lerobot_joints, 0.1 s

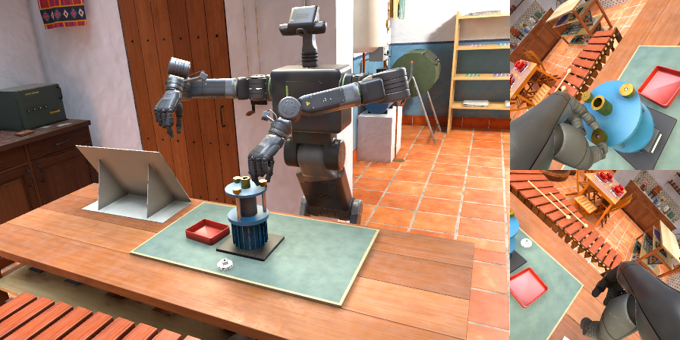R joints 96 63 -74 105 77 -79 34, 499 -296 1190, 1 0 -100, 99 15 1, 21, tips 15 22 124, 15 71 125, 6 44 74, -10 40 66, -22 39 60. L joints 102 30 -105 96 73 -52 47, 537 47 1070, 0 0 -100, -88 47 0, 10, tips 15 -29 124, 15 -65 126, 6 -43 73, -10 -40 65, -21 -39 58. Torso joints 377. Base. Camera 1572 613 1519, -82 -47 -33, -47 88 -7
{"right_j1.pos": 95.7, "right_j2.pos": 62.9, "right_j3.pos": -73.7, "right_j4.pos": 104.8, "right_j5.pos": 77.2, "right_j6.pos": -78.7, "right_j7.pos": 33.6, "right_grip.pos": 22, "right_thumb_x.pos": 14.6, "right_thumb_y.pos": 21.6, "right_thumb_z.pos": 124.2, "right_index_x.pos": 15.2, "right_index_y.pos": 71.4, "right_index_z.pos": 125.0, "right_middle_x.pos": 6.1, "right_middle_y.pos": 43.5, "right_middle_z.pos": 74.0, "right_ring_x.pos": -10.0, "right_ring_y.pos": 40.2, "right_ring_z.pos": 66.0, "right_little_x.pos": -21.6, "right_little_y.pos": 39.3, "right_little_z.pos": 59.9, "left_j1.pos": 102.2, "left_j2.pos": 29.8, "left_j3.pos": -105.1, "left_j4.pos": 95.6, "left_j5.pos": 73.2, "left_j6.pos": -51.7, "left_j7.pos": 46.9, "left_grip.pos": 10, "left_thumb_x.pos": 15.2, "left_thumb_y.pos": -29.1, "left_thumb_z.pos": 124.2, "left_index_x.pos": 15.1, "left_index_y.pos": -64.5, "left_index_z.pos": 125.5, "left_middle_x.pos": 6.4, "left_middle_y.pos": -43.4, "left_middle_z.pos": 73.3, "left_ring_x.pos": -9.6, "left_ring_y.pos": -40.4, "left_ring_z.pos": 65.1, "left_little_x.pos": -21.3, "left_little_y.pos": -39.5, "left_little_z.pos": 58.4, "t1.pos": 376.9, "forward.pos": 0.0, "left.pos": 0.0, "turn_left.pos": 0.0}

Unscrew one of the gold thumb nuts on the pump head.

{"right_j1.pos": 95.7, "right_j2.pos": 63.0, "right_j3.pos": -73.8, "right_j4.pos": 104.9, "right_j5.pos": 77.2, "right_j6.pos": -78.7, "right_j7.pos": 33.7, "right_grip.pos": 21, "right_thumb_x.pos": 14.8, "right_thumb_y.pos": 21.5, "right_thumb_z.pos": 124.2, "right_index_x.pos": 15.1, "right_index_y.pos": 71.6, "right_index_z.pos": 125.0, "right_middle_x.pos": 6.1, "right_middle_y.pos": 43.5, "right_middle_z.pos": 74.1, "right_ring_x.pos": -10.0, "right_ring_y.pos": 40.2, "right_ring_z.pos": 66.1, "right_little_x.pos": -21.1, "right_little_y.pos": 38.7, "right_little_z.pos": 59.2, "left_j1.pos": 100.3, "left_j2.pos": 27.0, "left_j3.pos": -102.1, "left_j4.pos": 97.0, "left_j5.pos": 64.1, "left_j6.pos": -63.9, "left_j7.pos": 67.5, "left_grip.pos": 0, "left_thumb_x.pos": 15.2, "left_thumb_y.pos": -34.1, "left_thumb_z.pos": 122.7, "left_index_x.pos": 16.1, "left_index_y.pos": -57.6, "left_index_z.pos": 124.1, "left_middle_x.pos": 6.4, "left_middle_y.pos": -43.4, "left_middle_z.pos": 70.3, "left_ring_x.pos": -9.6, "left_ring_y.pos": -40.4, "left_ring_z.pos": 62.2, "left_little_x.pos": -20.2, "left_little_y.pos": -39.4, "left_little_z.pos": 56.0, "t1.pos": 377.3, "forward.pos": 0.0, "left.pos": 0.2, "turn_left.pos": 0.0}
